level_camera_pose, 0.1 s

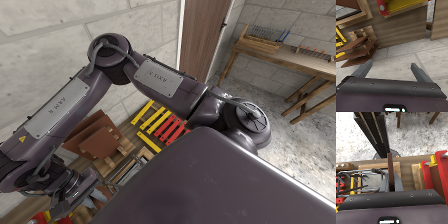R -227 488 -17, 39 86 -32, -64 1 -77, 12. L -556 321 18, -13 97 22, -86 0 -51, 110. Base. Camera 755, 0 80 60, 100 0 0
R443622246539586468436501423012 L361580255487597522414500449110 B500500500

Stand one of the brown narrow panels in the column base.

R443623246539586469436501423000
